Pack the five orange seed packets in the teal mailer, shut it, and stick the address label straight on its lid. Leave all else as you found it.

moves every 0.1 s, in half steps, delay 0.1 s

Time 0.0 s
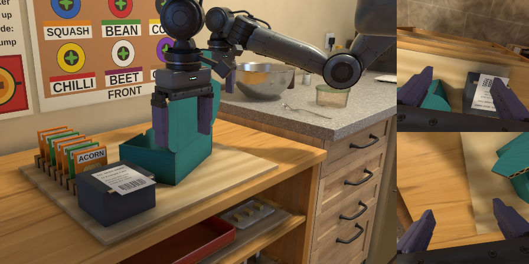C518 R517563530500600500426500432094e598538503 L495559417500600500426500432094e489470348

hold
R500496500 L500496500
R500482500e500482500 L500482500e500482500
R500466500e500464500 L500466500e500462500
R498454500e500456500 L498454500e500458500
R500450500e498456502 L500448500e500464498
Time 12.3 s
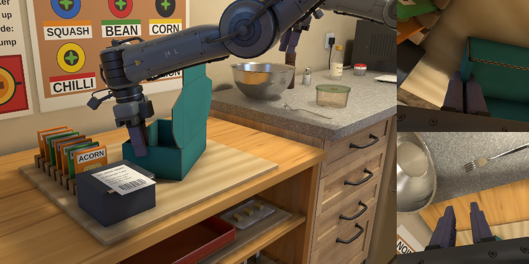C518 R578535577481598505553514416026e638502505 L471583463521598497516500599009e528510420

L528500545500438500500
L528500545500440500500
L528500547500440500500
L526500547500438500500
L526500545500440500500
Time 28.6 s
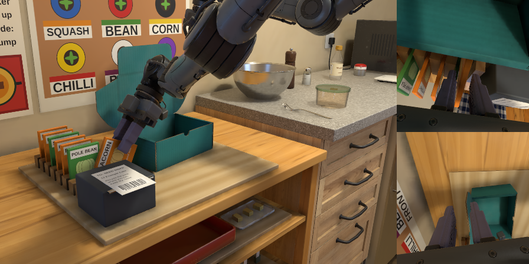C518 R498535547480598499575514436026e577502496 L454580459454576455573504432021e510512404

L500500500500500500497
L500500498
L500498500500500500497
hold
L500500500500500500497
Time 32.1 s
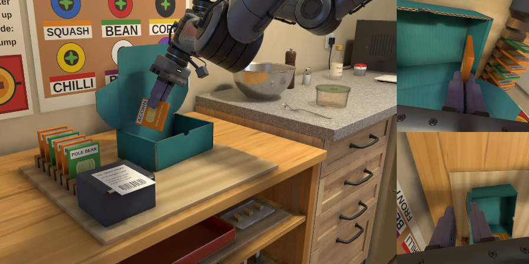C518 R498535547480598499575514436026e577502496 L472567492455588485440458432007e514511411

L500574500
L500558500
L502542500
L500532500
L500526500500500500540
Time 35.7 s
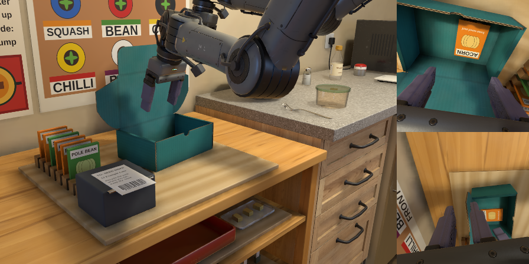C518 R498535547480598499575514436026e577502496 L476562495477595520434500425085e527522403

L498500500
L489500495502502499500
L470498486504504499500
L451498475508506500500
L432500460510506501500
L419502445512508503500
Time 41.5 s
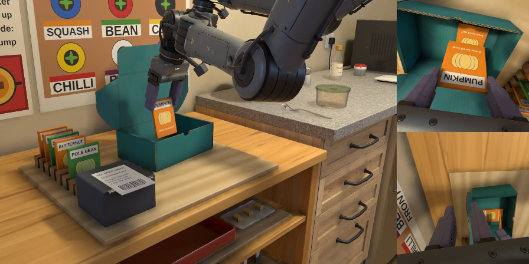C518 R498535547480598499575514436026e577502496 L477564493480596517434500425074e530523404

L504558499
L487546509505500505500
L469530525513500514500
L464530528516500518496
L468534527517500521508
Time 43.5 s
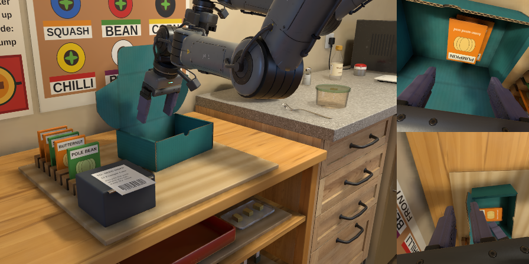C518 R498535547480598499575514436026e577502496 L471566493475594522433500425085e529524401

L434468426500504502500
L426482426501504502500
L423488427503504503500
L423490427503504505500
L422492427503504505500
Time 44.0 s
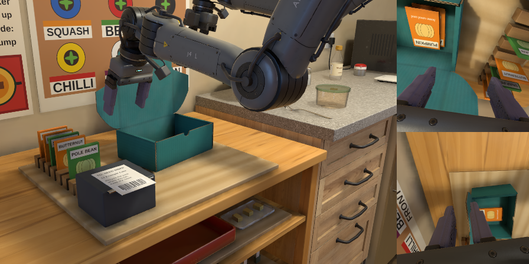C518 R498535547480598499575514436026e577502496 L454559474475594525431500428085e529526396

L419496430505504505500
L418506440506504508500
L424532466512506511500
L434552494517506515500
L464538505512504511500
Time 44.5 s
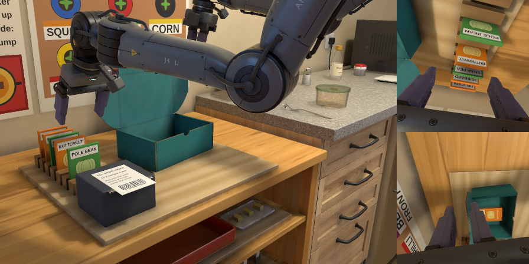C518 R498535547480598499575514436026e577502496 L432561458470590532427500431085e526525396

L489512503
hold
hold
L495524505500500500497
L489546510
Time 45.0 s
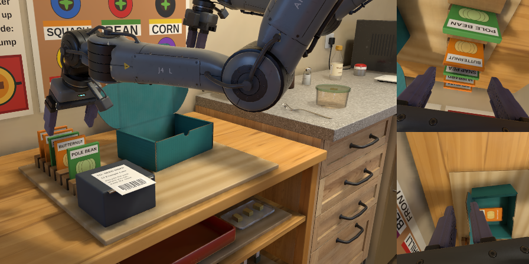C518 R498535547480598499575514436026e577502496 L427566458467587537426500433085e525524395

L494550509
L499544504
L500526500500500500497
hold
L500500500500500500497
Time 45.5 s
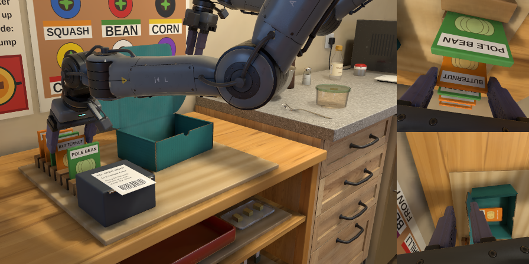C518 R498535547480598499575514436026e577502496 L426578460467587537426500433080e522523395

hold
L500500500500500500497
hold
L500500500500500500497
hold
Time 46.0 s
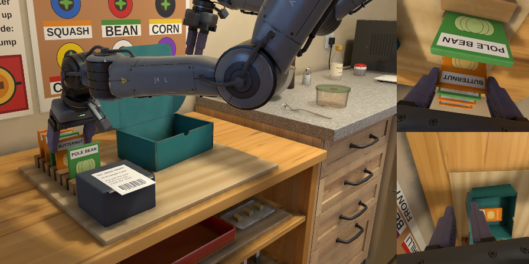C518 R498535547480598499575514436026e577502496 L426578460467587537426500433074e522523395

hold
L500492500
L500454500
L500412502
L498394501
L502396499
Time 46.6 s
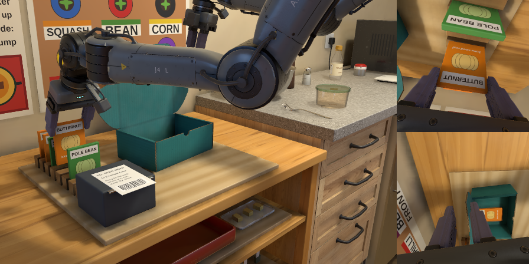C518 R498535547480598499575514436026e577502496 L426564460467587537426500433074e523523396

L521412489500496500500
L546434483500494500500
L570470507500494500500
L582496541500494500500
L586508561500494500500
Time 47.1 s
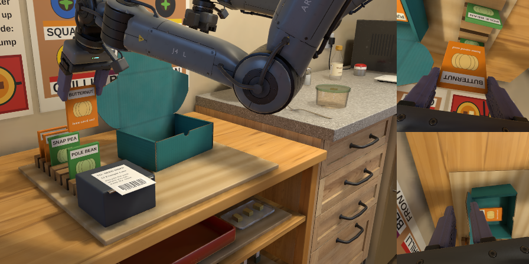C518 R498535547480598499575514436026e577502496 L440547462465586536429500429074e531527395

L582510566500496500500
L579512569500496500500
L579512570
L577512569500498498500
L579512571500496498500
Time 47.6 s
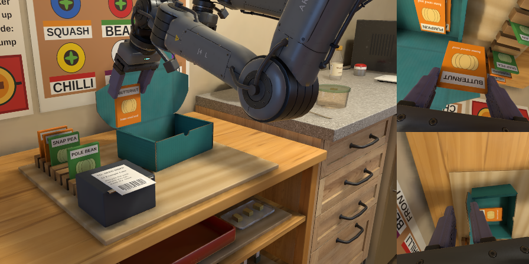C518 R498535547480598499575514436026e577502496 L460550479463586534432500427074e531528389

L579512571500496500500
L573510564500498500500
L544506538500498500500
hold
hold
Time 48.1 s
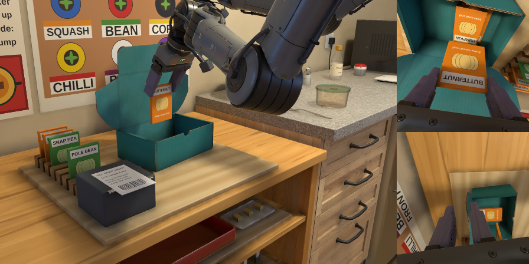C518 R498535547480598499575514436026e577502496 L477552494462586533434499425074e526526392

L500500500
hold
hold
L500530498485500484500
L503560497473500468500
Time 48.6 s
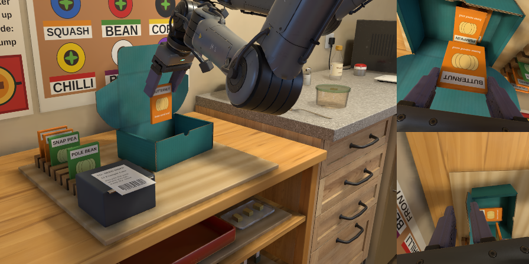C518 R498535547480598499575514436026e577502496 L477555493466590529434499425074e527525395

L506568500470500464500
L505568497471500466500
L505562497481500479500
L502556499
L487544509505500505500
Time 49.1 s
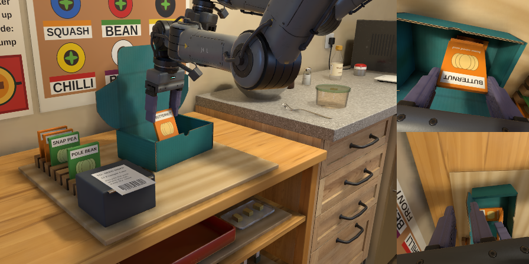C518 R498535547480598499575514436026e577502496 L478573493489599509434500425074e529520409

L471530526513500516500
L466530530516500518496
L466534527518500519508
L472538522518500519500
L476542521516500518500
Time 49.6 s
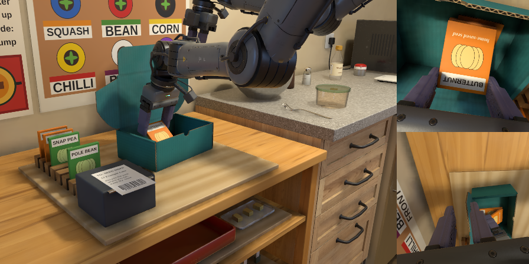C518 R498535547480598499575514436026e577502496 L470581499476595521434500425074e527520409

L483546516509500513500
L486542513505500505511
L492526508
hold
L500500500
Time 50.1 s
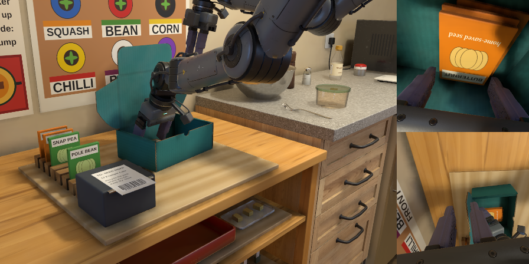C518 R498535547480598499575514436026e577502496 L467591503469591527434500425085e526518411

hold
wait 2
L513460489497500497500
L526418478493500494500
L530404470494500492500
L523408467494500492500
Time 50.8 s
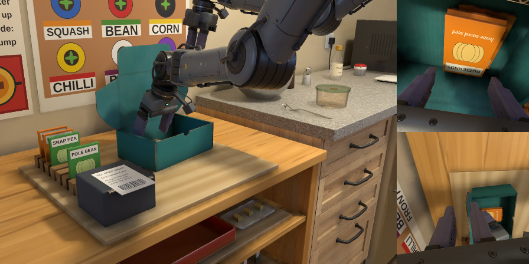C518 R498535547480598499575514436026e577502496 L469582501471592525434500425085e527520407

L499420454493502494500
L472432439
L448454427499502498500
L436472426500504500500
L429484429501504502500
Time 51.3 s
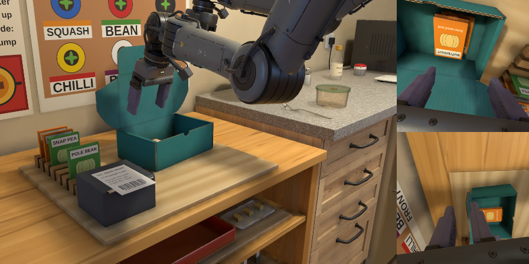C518 R498535547480598499575514436026e577502496 L464561484476594522433500426085e529525398

L425488428503504503500
L423490429503504503500
L422492433503504505500
L416494442504504507500
L412502455504504507500
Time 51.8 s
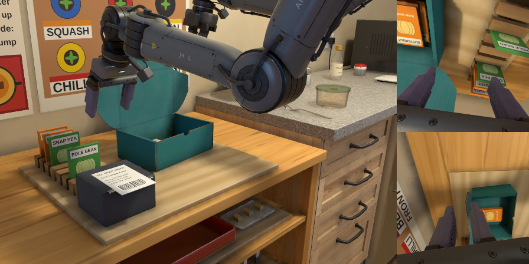C518 R498535547480598499575514436026e577502496 L443558465473593527429500429085e527525396

L411514486506504508500
L411524517510504509500
L417532543510504509500
L430534557510504509500
L460522537506502508500
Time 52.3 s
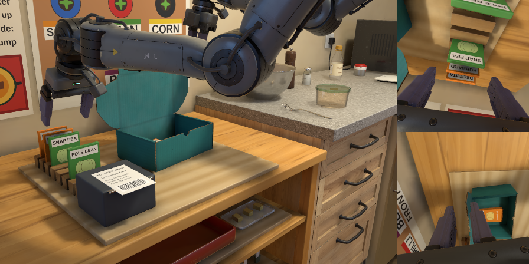C518 R498535547480598499575514436026e577502496 L419564467468588535426500432085e512515402

L488508514
hold
hold
hold
hold
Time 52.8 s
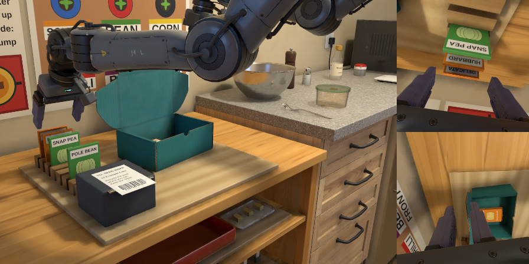C518 R498535547480598499575514436026e577502496 L416566471466587537426500433085e511514402

L494522507500500500497
L489544510
L492550506
L498546501
L502528500
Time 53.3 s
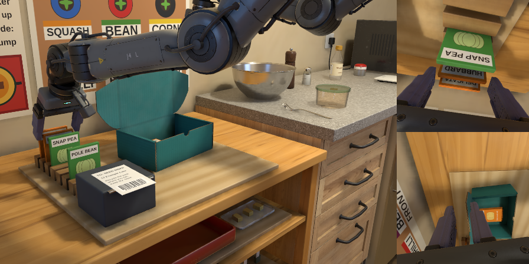C518 R498535547480598499575514436026e577502496 L414575472466587537426500433082e508512403

L502508500500500500497
hold
L500500500500500500497
hold
L500500500500500500497
